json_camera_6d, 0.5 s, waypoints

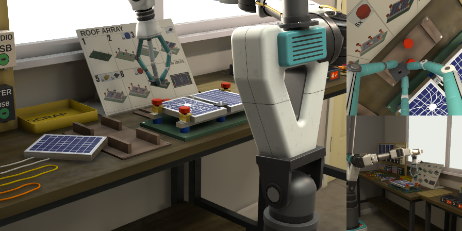R -50 -119 1890, 18 92 36, 85 5 -53, 25, tips 0 -22 199, 11 7 197, -18 12 199. Base. Camera 525, 0 -96 -29
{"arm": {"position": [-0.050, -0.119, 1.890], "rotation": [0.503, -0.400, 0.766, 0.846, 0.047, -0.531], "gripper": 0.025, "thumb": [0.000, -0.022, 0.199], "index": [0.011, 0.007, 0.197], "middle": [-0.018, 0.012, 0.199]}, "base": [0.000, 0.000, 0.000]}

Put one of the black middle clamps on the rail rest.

{"arm": {"position": [-0.058, -0.057, 1.915], "rotation": [0.518, -0.405, 0.754, 0.838, 0.061, -0.543], "gripper": 0.013, "thumb": [0.000, -0.019, 0.199], "index": [0.015, 0.008, 0.198], "middle": [-0.016, 0.006, 0.199]}, "base": [0.000, -0.001, 0.000]}
